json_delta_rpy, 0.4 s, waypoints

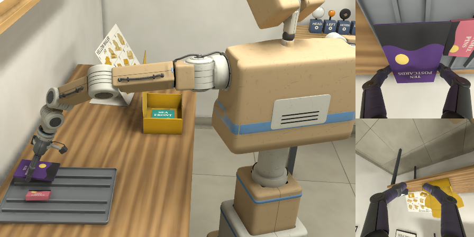R 378 -208 205, 50 40 -77, -63 78 0, 36, tips 0 -26 146, 0 26 147. L 240 811 59, 11 36 -93, -96 29 0, 94, tips 0 55 147, 0 -55 147. Base. Camera -1209 725 1048, 83 -26 -49, -28 -96 3

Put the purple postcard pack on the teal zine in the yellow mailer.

{"right": {"position": {"x": -0.6, "y": -0.2, "z": 0.2}, "grip": 0.29, "thumb": {"thumb_x": 0.0, "thumb_y": -0.2, "thumb_z": 0.1}, "index": {"index_x": 0.0, "index_y": 0.4, "index_z": 0.1}}, "left": {"position": {"x": 9.2, "y": -81.9, "z": 37.5}, "rotation": {"roll": -0.4, "pitch": 0.1, "yaw": -9.9}, "grip": 0.63, "thumb": {"thumb_x": 0.0, "thumb_y": -14.8, "thumb_z": 0.2}, "index": {"index_x": 0.0, "index_y": 22.4, "index_z": -0.4}}, "base": {"forward": -0.1, "left": 0.2, "turn_left": 0.0}}
